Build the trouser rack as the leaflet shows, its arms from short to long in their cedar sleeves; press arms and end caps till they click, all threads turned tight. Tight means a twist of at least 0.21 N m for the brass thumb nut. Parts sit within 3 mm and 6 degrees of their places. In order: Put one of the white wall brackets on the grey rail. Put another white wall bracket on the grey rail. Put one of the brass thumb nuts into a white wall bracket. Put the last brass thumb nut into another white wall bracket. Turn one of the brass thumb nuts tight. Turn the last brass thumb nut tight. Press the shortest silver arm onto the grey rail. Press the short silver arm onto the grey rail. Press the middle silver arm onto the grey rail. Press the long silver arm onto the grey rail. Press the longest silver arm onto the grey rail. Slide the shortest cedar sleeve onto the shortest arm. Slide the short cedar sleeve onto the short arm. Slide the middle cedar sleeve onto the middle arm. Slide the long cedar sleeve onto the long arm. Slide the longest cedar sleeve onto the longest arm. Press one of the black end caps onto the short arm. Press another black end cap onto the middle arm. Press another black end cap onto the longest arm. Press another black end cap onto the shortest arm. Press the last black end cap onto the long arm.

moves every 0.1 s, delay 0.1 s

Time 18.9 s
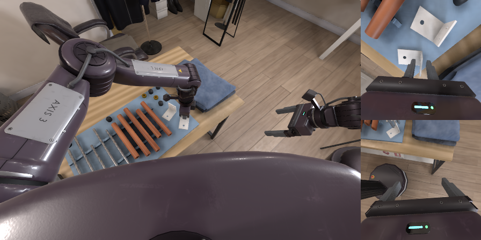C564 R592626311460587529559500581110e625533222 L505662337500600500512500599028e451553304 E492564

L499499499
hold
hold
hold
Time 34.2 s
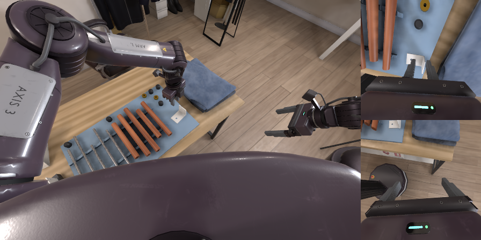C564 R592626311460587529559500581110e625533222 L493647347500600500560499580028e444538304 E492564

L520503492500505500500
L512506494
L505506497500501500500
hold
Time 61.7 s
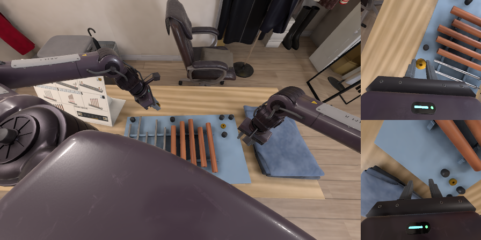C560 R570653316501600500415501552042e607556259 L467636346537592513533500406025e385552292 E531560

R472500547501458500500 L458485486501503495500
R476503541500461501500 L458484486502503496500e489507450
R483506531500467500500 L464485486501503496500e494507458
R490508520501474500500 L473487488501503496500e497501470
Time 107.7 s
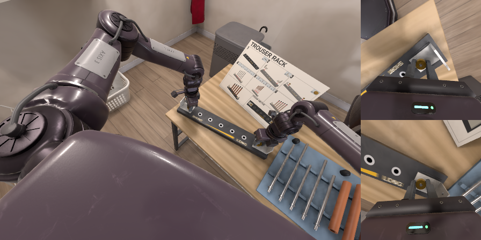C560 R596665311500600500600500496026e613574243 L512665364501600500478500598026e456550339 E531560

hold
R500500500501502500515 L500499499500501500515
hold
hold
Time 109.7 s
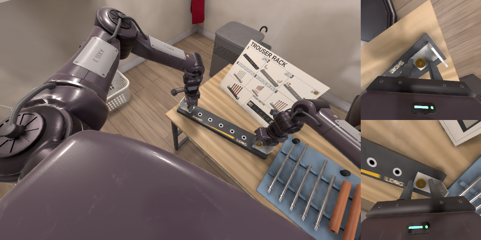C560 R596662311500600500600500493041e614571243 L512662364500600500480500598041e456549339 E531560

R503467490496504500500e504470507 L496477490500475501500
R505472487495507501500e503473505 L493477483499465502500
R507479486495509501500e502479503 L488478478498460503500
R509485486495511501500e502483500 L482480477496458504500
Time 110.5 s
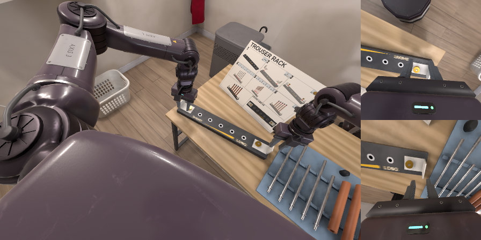C560 R606645297493598484592500461028e620548239 L499644349498599488404501527041e433546336 E531560

R535509453491518505500e506489485 L463486484492458501500
R533511451492514505500e506493485 L462487485492459500500
R530508454494511505500e506501482 L462487488493461498500
R525510455494508505500 L462489490494463497500
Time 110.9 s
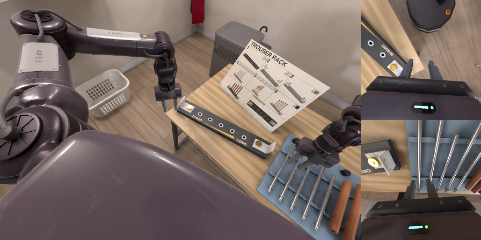C560 R621649277480595474579500439028e623547230 L482638342509597479407500464041e410547325 E531560

R520511463495505504500 L464490492494464497500
R513512472496503503500 L466490494494465496500
R507511484497501502500 L466491496495466495500
R502509494 L466491497496467495500
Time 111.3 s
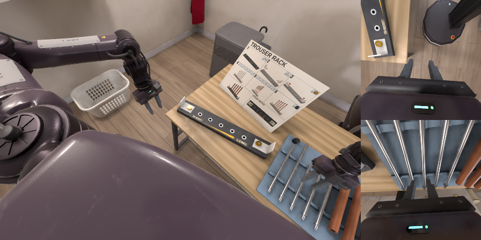C560 R629654264473592470575500434028e624549227 L469634339524595480435500424041e395549310 E531560

R500505498499500500500 L467492497497467495500
L469492498498467495500e478508447
L471492499499467494500e483511445
L474492499499469494500e489511448
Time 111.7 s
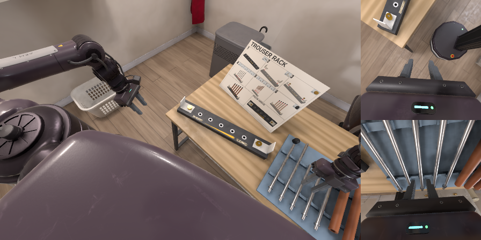C560 R630656262472591468575500433028e624551228 L454630338539592492481500402041e383551286 E531560

L480494499500474495500
L486497500500480496500
L491497499501488497500
L494497499501495497500
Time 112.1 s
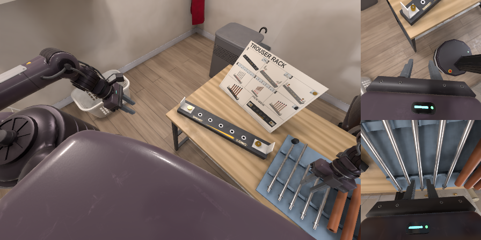C560 R630658263472591468575500433028e624552230 L445630339546588509521499402041e380556267 E531560

L496498499501498498500
hold
L499500499500500500500
L500500499
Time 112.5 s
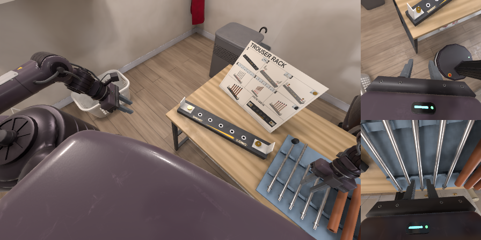C560 R630658263472591468575500433028e624552229 L443629338548587513526500404041e380557262 E531560

hold
hold
R500506499
R501514499
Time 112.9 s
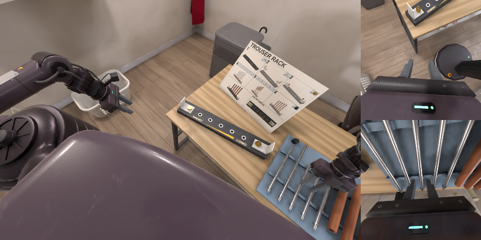C560 R630659263472591468575500433028e624552230 L443629338548587513526500404041e380557262 E531560

R501521499
R500525499
R499521499
R500513499501500500500
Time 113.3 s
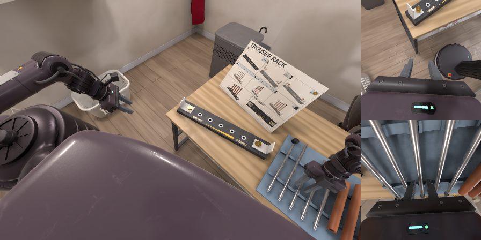C560 R630668263472591468575500433028e622558233 L443629338548587513526500404041e380557262 E531560

R500506499
hold
hold
R500499499500500500472
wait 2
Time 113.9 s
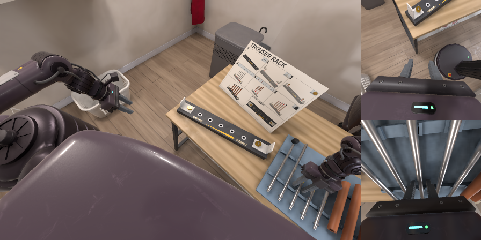C560 R630670263472591469575500433028e622559234 L443629338548587513526500404041e380557262 E531560

hold
hold
hold
hold
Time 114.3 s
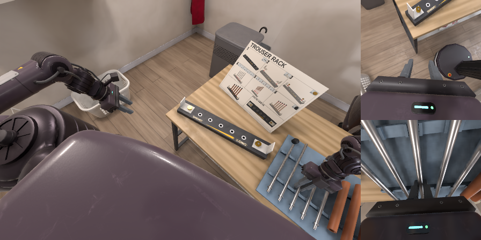C560 R630670263472591469575500433011e622559234 L443629338548587513526500404041e380557262 E531560

hold
R499493499
R499484499
R499475500
R498469501
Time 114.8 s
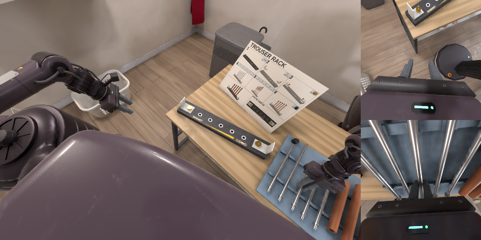C560 R630664263472591469575500433011e623556231 L443629338548587513526500403041e380557262 E531560

R492469508500499500500e502483499
R483473517501498500500e500484505
R474479531505495496500
R467485543510492492500
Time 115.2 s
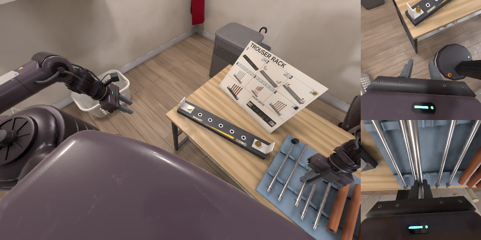C560 R623653271476593471577500436011e624549230 L443629338548587513526500404041e380557263 E531560

R463490548514490489500
R461492549516489488500e496494510
R460493550518489489500e495494514
R459494550519489490500e493497518
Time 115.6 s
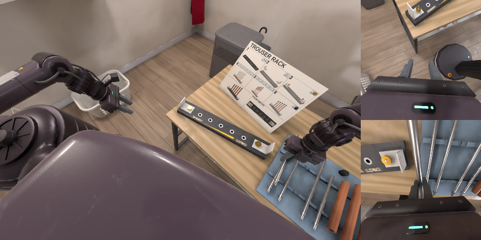C560 R608649290493599488586499448011e623547233 L443629338548587513526500404041e380557262 E531560

R458493549520489490500e492499520
R457492548520490490500e491501521
R455490547521491491500e489503525
R454490545521492492500e486501528
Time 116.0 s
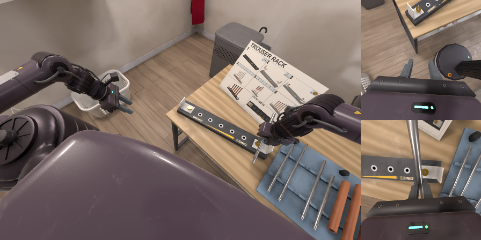C560 R586645314509597522593500464011e618546244 L443629338548587513526499404041e380557262 E531560

R453489543521494493500
R452488542521495493500
R451487541521495493500e476508533
R450487539520495494500e472507534
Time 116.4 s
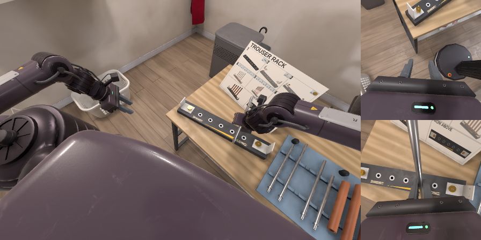C560 R567641331515586549596500471011e612547253 L444629338548587513526500404041e380557262 E531560

R448488537520496494500e470518531
R448489536520497494500e468525528
R449491533520497495500e467524524
R453494530520497495500e465517523
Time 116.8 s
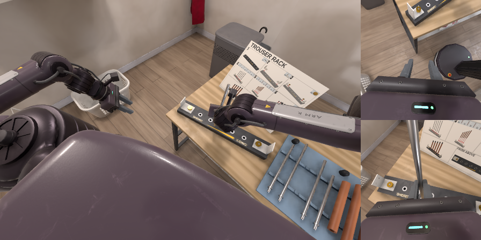C560 R541635349518563575597500477011e595557269 L444629338548587513526500404041e380557262 E531560

R462498523518496495500e464503522
R472501516515496496500e467494520
R485503509510497498500
R495504503506498499500
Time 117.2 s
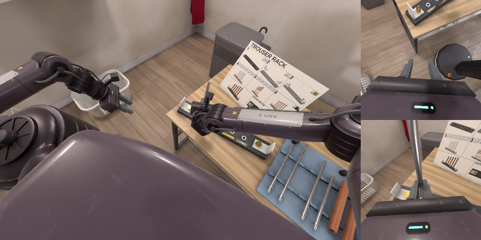C560 R528636357516544588598500482011e582557276 L444629338548587513526499404041e381557262 E531560

R501502501503499499500
hold
hold
hold
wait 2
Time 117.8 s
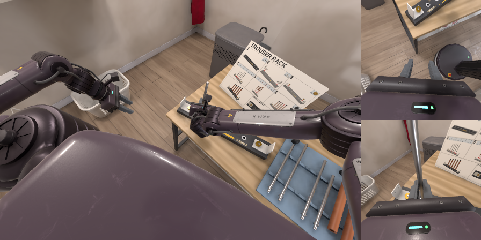C560 R528636357516542589598500483011e580556277 L444629338548587513526499404041e380557262 E531560

R501500498
hold
R501499498
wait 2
R501503499
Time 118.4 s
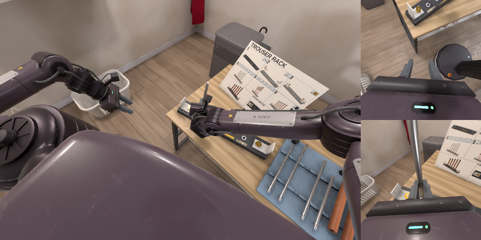C560 R528637357516542589598500483011e580556277 L444629338548587513526500404041e380557262 E531560

R501507500
R501507500e498506500
R501505499e500507499
R501504498e500506499
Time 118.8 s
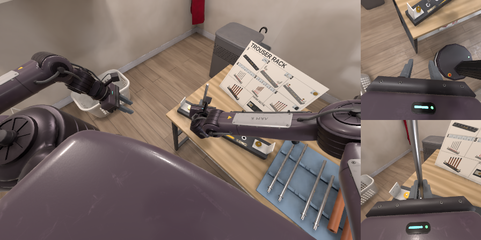C560 R528640357516542589598500482011e580557277 L444629338548587513526500404041e380557262 E531560

R500504498
hold
R500501499
hold
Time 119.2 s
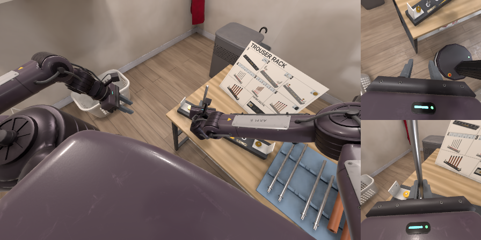C560 R528641357516542589598500483011e580559277 L444629338548587513526500404041e380557262 E531560

hold
R501501499
R501503499
R501505499
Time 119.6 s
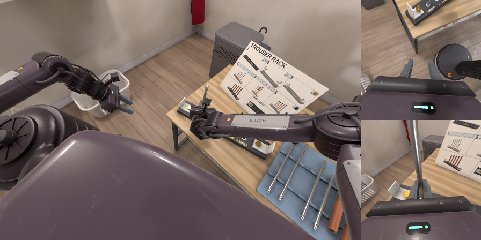C560 R528642357516542589598500483011e579559277 L444629338548587513526500404041e380557262 E531560

R500505499
R500504499
R501504499
R501505499
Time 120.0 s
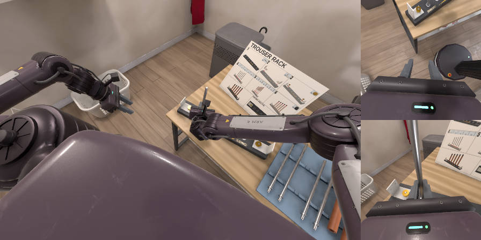C560 R528645358516542589598500483011e578560278 L444629338548587513526500404041e380557262 E531560

R501505498
R501508499e500507499
R501509499e501509498
R501509499
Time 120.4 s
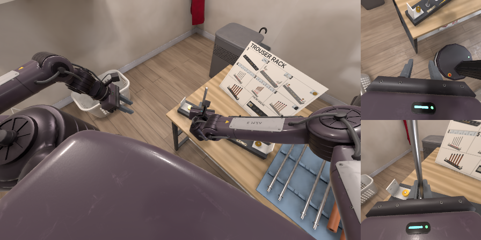C560 R528645358516541590598500482011e578561278 L444629339548587513526500403041e381557263 E531560

hold
hold
R501506499
R501502499
R501499499
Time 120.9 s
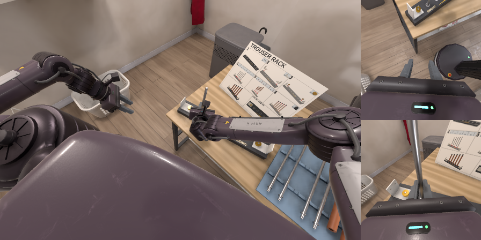C560 R528645358516541590598500482011e579562278 L444629339548587513526500403041e381557263 E531560

R501496499
hold
R501495499500500500500
hold
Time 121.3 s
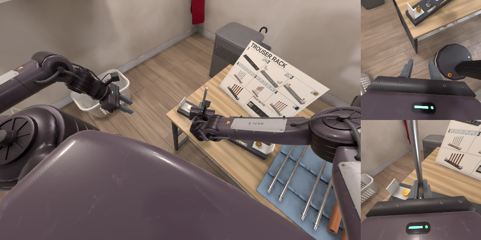C560 R528645357516542589599500483011e580562276 L444629338548587513526499404041e380557262 E531560

hold
R501497499
R501498499500500500517
hold
R501499499
hold
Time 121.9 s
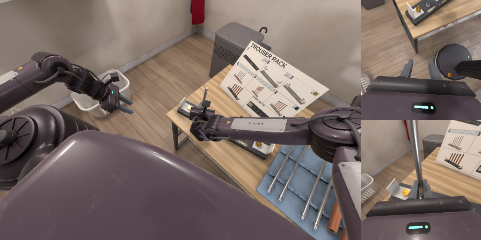C560 R528645357516542589599500483011e580562277 L444629338548587513526500404041e380557262 E531560

hold
R500500498500500500500
hold
hold
